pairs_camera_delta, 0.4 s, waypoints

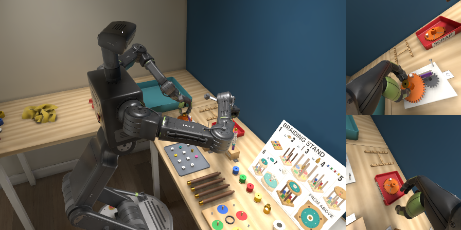R 289 33 1443, 1 82 57, 56 -48 68, 40, tips 15 19 124, 23 74 126, 6 75 125, -10 40 66, -22 39 60. L 73 -14 1633, 1 83 55, -85 29 -43, 26, tips 15 -25 125, 24 -65 125, 6 -66 125, -10 -43 56, -22 -41 51. Base. Camera 983, -1 -82 -57

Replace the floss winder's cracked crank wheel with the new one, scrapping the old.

R: position x=+1 y=+1 z=+0 rotation rx=+0.0 ry=+0.0 rz=+0.1 grip=+1 thumb thumb_x=+0 thumb_y=+0 thumb_z=+0 middle middle_x=+0 middle_y=+0 middle_z=+0 ring ring_x=+0 ring_y=+0 ring_z=+0 little little_x=+0 little_y=+0 little_z=+0 | L: position x=+0 y=+0 z=-1 rotation rx=+0.1 ry=-45.0 rz=-29.7 grip=+1 thumb thumb_x=+0 thumb_y=-1 thumb_z=+0 index index_x=+0 index_y=-3 index_z=+0 middle middle_x=+0 middle_y=-1 middle_z=+0 ring ring_x=+0 ring_y=+4 ring_z=+6 little little_x=+1 little_y=+2 little_z=+6 | base forward=+0 left=+0 turn_left=+0.0
